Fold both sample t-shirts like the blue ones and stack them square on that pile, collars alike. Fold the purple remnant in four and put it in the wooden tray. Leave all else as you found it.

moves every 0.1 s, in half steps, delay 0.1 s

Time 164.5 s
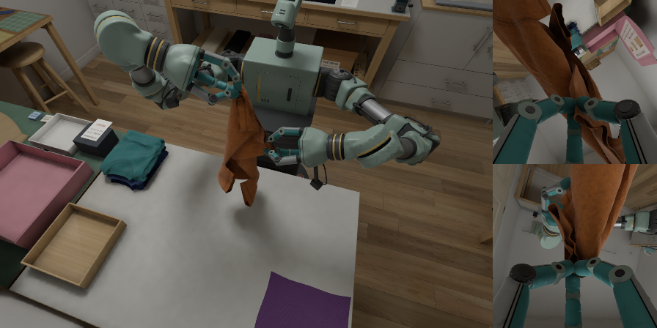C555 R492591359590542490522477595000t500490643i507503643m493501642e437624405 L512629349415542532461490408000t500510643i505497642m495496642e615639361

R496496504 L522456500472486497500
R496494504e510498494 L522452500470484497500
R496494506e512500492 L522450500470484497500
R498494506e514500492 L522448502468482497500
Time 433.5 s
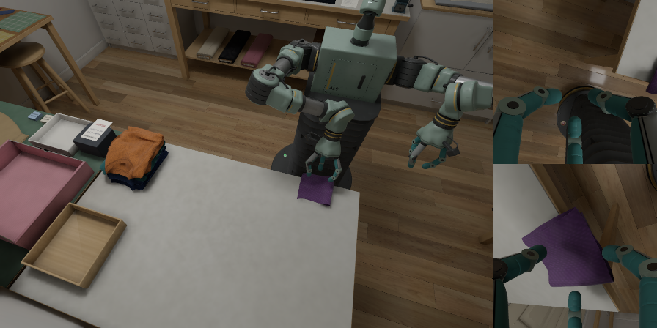C555 R569709382486591460596521515077t500453647i540523647m460523646e511634418 L640675370493598480411485457038t500527647i523486646m477486647e712631391

R500522504482500504500t500497500i504502500m497502500
R498528498484500504500t500498500m498501500
R494528492486500504500t500498500m498501500
R492522486488500504500
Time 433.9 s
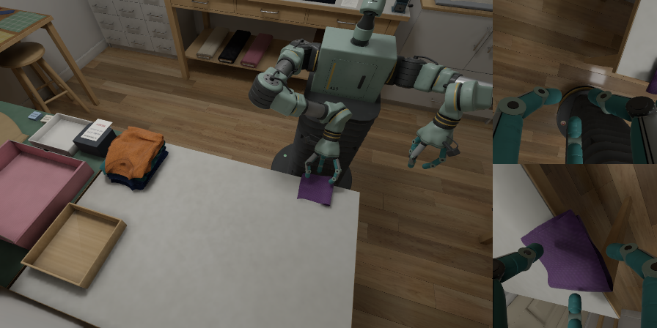C555 R569713382483585451596526513085t500449647i544526647m456525647e514636415 L640675370493598480411485457038t500527647i523486646m477486647e712631391

R492512482490500502500
R492504480
R492500478
R490498478
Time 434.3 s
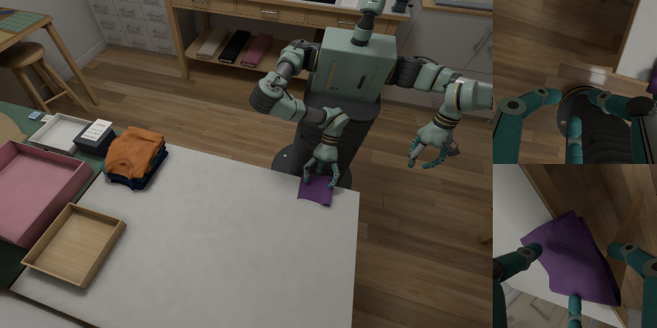C555 R568716379482582446595528511087t500448647i544526647m455526646e514640415 L640675370493598480411485457038t500527647i523486646m477486647e712631391

R490498478
R490496478
R494496484
R496498492
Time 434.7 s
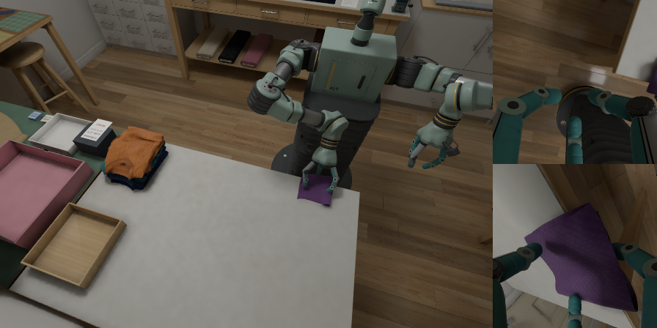C555 R566716374482582446595528511087t500448647i544526647m455526646e512641415 L640675370493598480411485457038t500527647i523486646m477486647e712631391

hold
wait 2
R500496504t500502500i497498500m503498500
R500496506t500509499i489494499m511494499
R502494508t500502500i498498500m503498500
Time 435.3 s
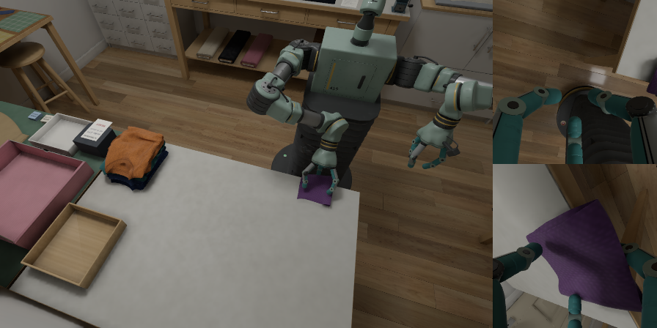C555 R566716373482582446595528511086t500449647i544526647m456526647e512642415 L640675370493598480411485457038t500527647i523486646m477486647e712631391

R502494508t500507499i491495499m508495499
R502494508t500507500i492495499m507496500
R502496508m507496499
R500496508t500506499i492496499m506497499
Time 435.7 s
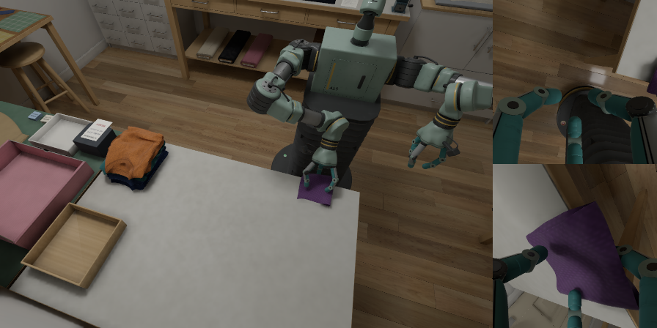C555 R566716374482582446595528511068t500457646i537521646m465520646e512641415 L640675370493598480411485457038t500527647i523486646m477486647e712631391

R500496506t500501501i501501501m499501501
R500496508t500503500i496498500m503498500
R500494508t500502501i501500501m500500501
R502496508t500505499i493496499m506496499
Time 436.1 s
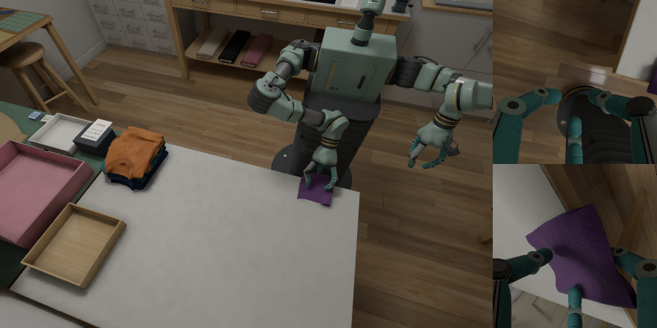C555 R567715375482582445595528511061t500462646i534520647m468518646e513641415 L640675370493598480411485457038t500527647i523486646m477486647e712631391

R502496508t500507499i490494498m509495498
R502498508t500507498i489493497m510494497
R500496508t500504499i493496498m505497499
R500496508t500503500i495497499m503498500
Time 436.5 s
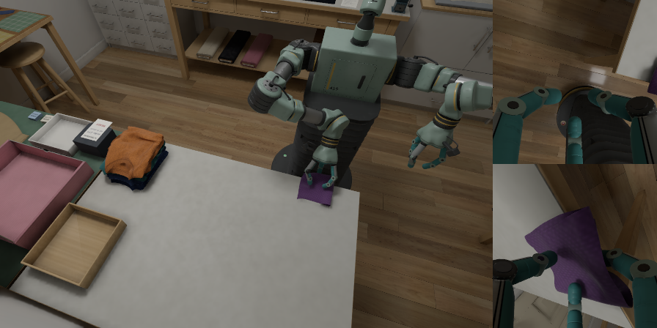C555 R567715376482582446595528511044t500469645i527516645m477513644e513640415 L640675370493598480411485457038t500527647i523486646m477486647e712631391

R500498508t500502500i495498499
R500498508t500503500i496498499m502499500
R500498508t500503500i496498500m502499500
R500498508i497498500m502499500
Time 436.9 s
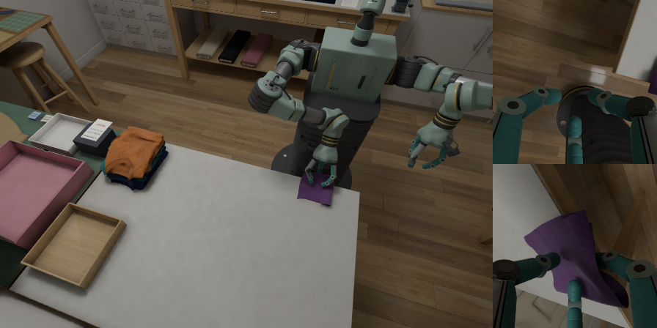C555 R567715377482582446595528511036t500472645i523513644m480512644e514640415 L640675370493598480411485457038t500527647i523486646m477486647e712631391

R502498508t500502500i497498500m503499500
R502498508t500503500i497498500m503498500
R502498508t500504499i496497499m504498499
R500498508t500505499i495497498m505497498
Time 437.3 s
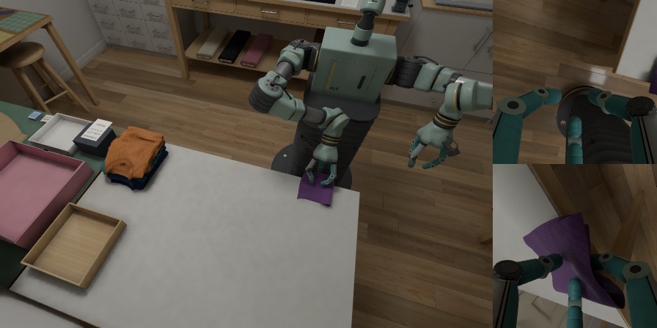C555 R568715378482582445595528511029t500475645i520511645m482510644e514639415 L640675370493598480411485457038t500527647i523486646m477486647e712631391

R500498508t500501502i500500502m500500503
R500498508t500500502i501501503
R502498508t500501502i500500503m499500503
R502498508t500504501i497499501m503498501
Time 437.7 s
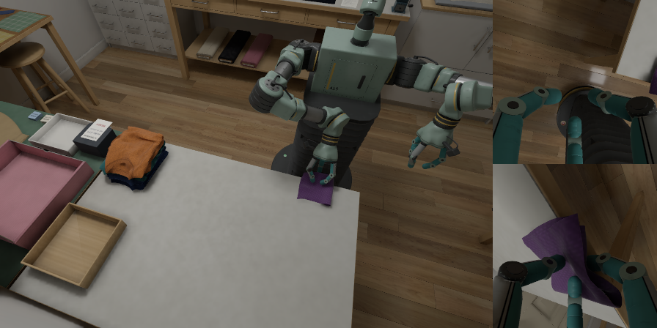C555 R568715379482582445595528511025t500478646i518510646m484509646e514639415 L640675370493598480411485457038t500527647i523486646m477486647e712631391

R500498508t500505500i496498500m505497500
R500498508t500505500i495497500
R500496508t500506500i495497500m505497500
Rt500505500i495497500
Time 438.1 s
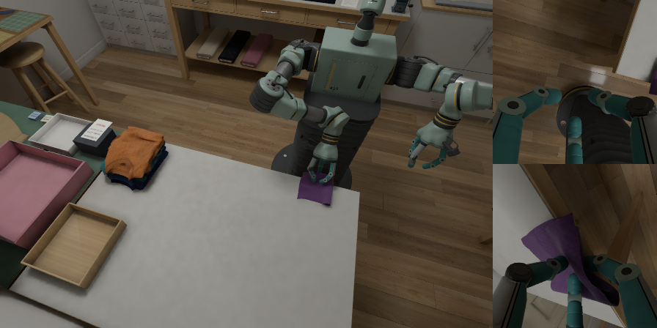C555 R568715380482582445595528511016t500483647i515509647m487507647e515639415 L640675370493598480411485457038t500527647i523486646m477486647e712631391

R500494504t500504498i495497497m505497497
Rt500514492i481489488m519489487
Rt500523485i471483477m529484476
Rt500527482i467481470m533483470
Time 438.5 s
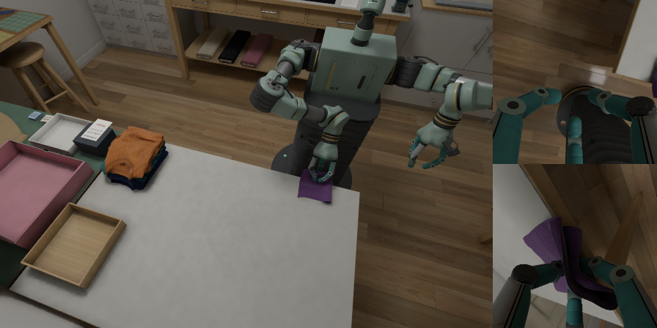C555 R568715380482582446595528511004t500490645i510505645m492503645e515638415 L640675370493598480411485457038t500527647i523486646m477486647e712631391

Rt500525483m531487473
hold
Ri468480471
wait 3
R498486500
R496474496
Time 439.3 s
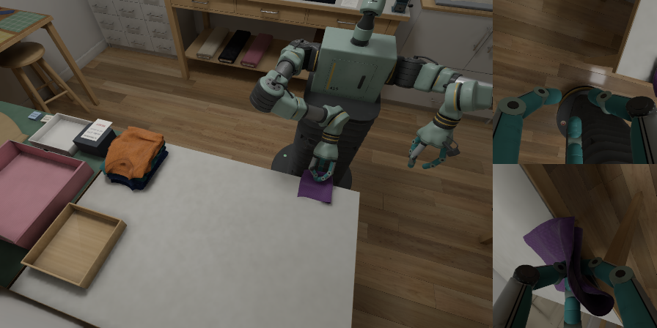C555 R568715380482582446595528511000t500492644i508506645m494499643e515638415 L640675370493598480411485457038t500527647i523486646m477486647e712631391

R494460492
R492452490
R490448488
R488444486500504500500
